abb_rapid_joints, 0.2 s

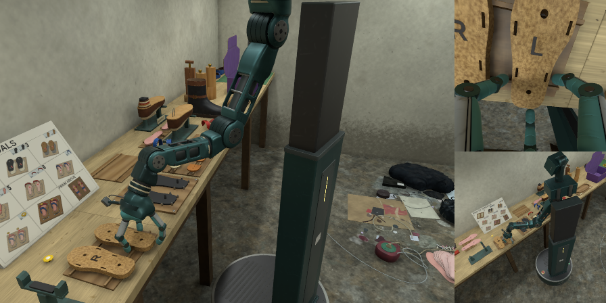R joints -77 24 71 9 -56 166, 181 492 831, 0 0 -100, -3 -100 0, 84, tips 0 -50 152, 44 25 152, -44 25 152. Torso joints 738. Base. Camera -455 921 1465, 54 -72 -44, -80 -60 0
MoveAbsJ [-76.8,23.7,71.2,8.9,-55.9,166.1], vmax, fine, tool0;
g_MoveTo 84.0;
Set_thumb [0.0,-50.3,152.2];
Set_index [43.6,25.2,152.1];
Set_middle [-43.6,25.2,152.1];
Set_torso [738.3];
Set_base [0.0,0.0,0.0];

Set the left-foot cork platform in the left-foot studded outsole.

MoveAbsJ [-76.8,23.6,70.9,8.9,-55.4,166.0], vmax, fine, tool0;
g_MoveTo 84.6;
Set_thumb [0.0,-50.4,152.2];
Set_index [43.9,25.4,152.1];
Set_middle [-43.9,25.4,152.2];
